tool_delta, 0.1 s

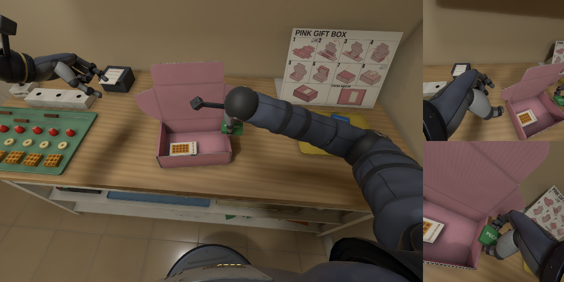R 62 472 403, 1 100 0, 12 0 99, 40, tips 15 19 124, 23 74 125, 7 74 125, -10 43 56, -22 42 51. L -301 318 417, 65 76 5, 8 -1 -100, 33, tips 15 -14 125, 15 -79 125, 6 -44 75, -10 -40 66, -22 -39 59. Base. Head -8 54. Camera 601, 0 81 59, 100 0 0

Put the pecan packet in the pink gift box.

R542492500500501485485t501517496i499491499m500492498r500499500l500500500 L500500500500500500499t500500500i500500500m500500500r500500500l500500500 B500500500
